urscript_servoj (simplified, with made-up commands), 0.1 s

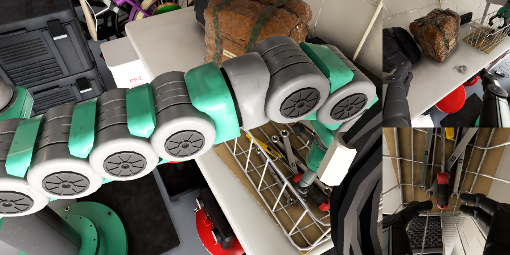R joints 10 27 -4 -1 2 31 -26, 887 -260 851, 15 0 -99, 90 42 14, 46, tips 0 -32 129, 12 31 131, -12 31 131. L joints 37 -1 25 35 -4 4 18, 538 329 1070, 78 -26 -57, -40 -91 -13, 126, tips 0 75 145, 12 -74 147, -12 -74 147. Camera 571 -488 1385, 10 64 -76, 97 -22 -5
right: servoj([0.1773, 0.4754, -0.0784, -0.0194, 0.0272, 0.5453, -0.4522])
right: rq_move(163)
right: set_thumb([0.000, -0.032, 0.129])
right: set_index([0.012, 0.031, 0.131])
right: set_middle([-0.012, 0.031, 0.131])
left: servoj([0.6533, -0.0185, 0.4357, 0.6183, -0.0645, 0.0743, 0.3111])
left: rq_move(0)
left: set_thumb([0.000, 0.075, 0.145])
left: set_index([0.012, -0.074, 0.147])
left: set_middle([-0.012, -0.074, 0.147])

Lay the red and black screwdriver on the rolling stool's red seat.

right: servoj([0.1832, 0.4709, -0.0823, 0.0033, 0.0285, 0.5180, -0.4509])
right: rq_move(162)
left: servoj([0.6520, -0.0186, 0.4353, 0.6183, -0.0640, 0.0743, 0.3116])
